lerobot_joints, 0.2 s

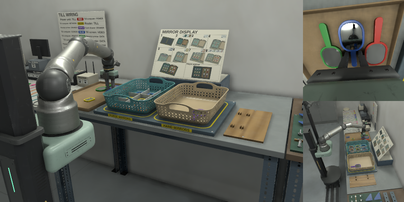R joints -31 72 -25 42 26 70 14, 704 277 -2, 0 0 -100, 0 -100 0, 30. Torso joints 517. Base. Camera -582 -751 479, 82 47 -33, 48 -87 -4
{"j1.pos": -31.2, "j2.pos": 72.1, "j3.pos": -25.4, "j4.pos": 41.8, "j5.pos": 25.8, "j6.pos": 69.8, "j7.pos": 13.7, "grip.pos": 27, "t1.pos": 516.6, "forward.pos": 0.0, "left.pos": 0.0, "turn_left.pos": 0.0}

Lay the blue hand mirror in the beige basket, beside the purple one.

{"j1.pos": -31.2, "j2.pos": 72.1, "j3.pos": -25.4, "j4.pos": 41.7, "j5.pos": 25.8, "j6.pos": 69.8, "j7.pos": 13.7, "grip.pos": 11, "t1.pos": 516.6, "forward.pos": 0.0, "left.pos": 0.0, "turn_left.pos": 0.0}
